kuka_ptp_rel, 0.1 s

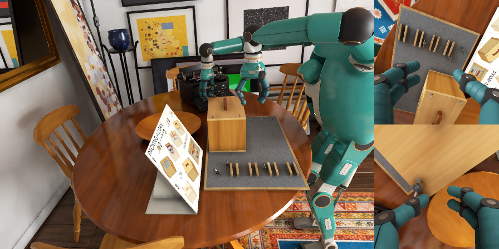R joints 92 28 -66 45 84 -89 -22, 620 -112 212, 2 4 -100, 55 83 4, 27, tips 0 -20 144, 12 24 147, -12 24 147. L joints 119 80 -103 105 -67 82 57, 441 293 337, 0 0 -100, 97 25 1, 49, tips 0 34 146, 12 -33 146, -12 -33 146. Torso joints 480. Base. Camera 567 1273 736, 11 -89 -44, -99 -8 -9

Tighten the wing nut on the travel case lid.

R: PTP_REL {A1 -0.47, A2 1.53, A3 -0.15, A4 3.83, A5 -0.01, A6 -0.15, A7 2.77}
R: GRIP(30.7)
R: SET_thumb({thumb_x 0.0, thumb_y -1.3, thumb_z 0.2})
L: PTP_REL {A1 0.02, A2 0.07, A3 0.01, A4 0.02, A5 0.00, A6 0.01, A7 -0.03}
L: GRIP(49.9)
